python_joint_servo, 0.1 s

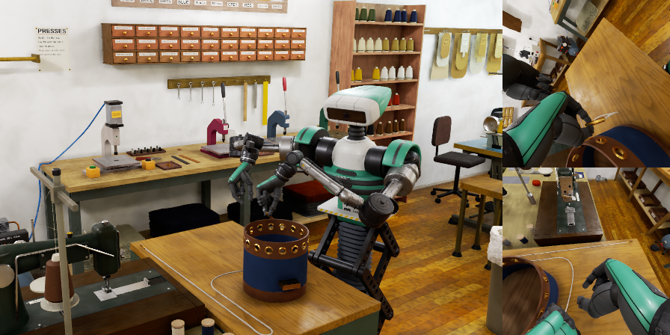R joints 88 61 -68 116 74 -89 109, 491 -180 1105, 5 52 -85, 67 -65 -36, 7, tips 15 31 124, 15 63 125, 7 43 75, -10 40 66, -21 39 59. L joints 71 9 -56 97 59 -89 -30, 466 -96 1070, 39 17 -90, 5 98 21, 0, tips 15 -37 124, 16 -56 125, 7 -45 63, -10 -43 56, -22 -42 51. Torso joints 295. Base. Camera 1899 1003 1708, -75 -61 -25, -64 77 2
right.servo_j([1.538, 1.065, -1.186, 2.027, 1.298, -1.560, 1.896])
right.gripper.move(0.007)
right.move_thumb(0.015, 0.031, 0.124)
right.move_index(0.015, 0.063, 0.125)
right.move_middle(0.007, 0.043, 0.075)
right.move_ring(-0.010, 0.040, 0.066)
right.move_little(-0.021, 0.039, 0.059)
left.servo_j([1.245, 0.158, -0.980, 1.693, 1.027, -1.558, -0.524])
left.gripper.move(0.000)
left.move_thumb(0.015, -0.037, 0.124)
left.move_index(0.016, -0.056, 0.125)
left.move_middle(0.007, -0.045, 0.063)
left.move_ring(-0.010, -0.043, 0.056)
left.move_little(-0.022, -0.042, 0.051)
torso.move(0.295)
base.move(0.000, 0.000, 0.000)

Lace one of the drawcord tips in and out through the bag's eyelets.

right.servo_j([1.538, 1.057, -1.187, 2.040, 1.270, -1.558, 1.938])
right.gripper.move(0.008)
right.move_index(0.015, 0.062, 0.125)
right.move_middle(0.006, 0.043, 0.075)
right.move_ring(-0.010, 0.040, 0.067)
left.servo_j([1.208, 0.151, -0.893, 1.630, 1.062, -1.517, -0.423])
left.move_thumb(0.016, -0.046, 0.121)
left.move_index(0.018, -0.048, 0.123)
left.move_little(-0.021, -0.041, 0.051)
